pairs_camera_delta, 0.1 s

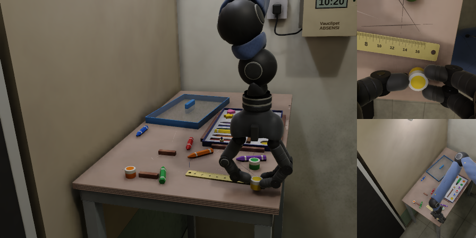R 173 144 836, 5 94 33, 96 4 -29, 18, tips 0 -21 158, 15 19 160, -15 19 159. Base. Camera 437, -5 -94 -32

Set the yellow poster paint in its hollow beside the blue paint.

position x=+12 y=-31 z=+31 rotation rx=+0.0 ry=+0.6 rz=+0.2 grip=-15 thumb thumb_x=+0 thumb_y=+3 thumb_z=-1 index index_x=+0 index_y=-3 index_z=-1 middle middle_x=+0 middle_y=-4 middle_z=-1
